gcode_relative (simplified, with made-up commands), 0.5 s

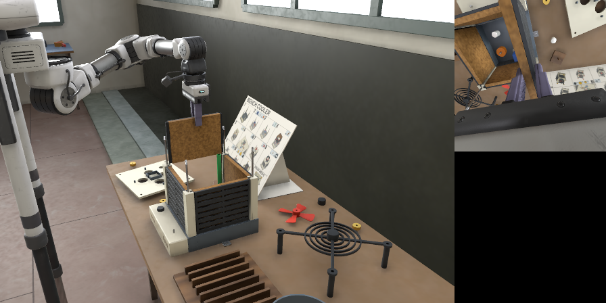R 633 -134 319, 0 0 -100, 0 100 0, 17. Base. Camera 231 -1260 725, 38 84 -40, 91 -42 -2

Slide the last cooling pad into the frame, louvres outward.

G91 G1 X-0.3 Y0.0 Z-40.4 A0.0 B0.0 C0.0 S8.1
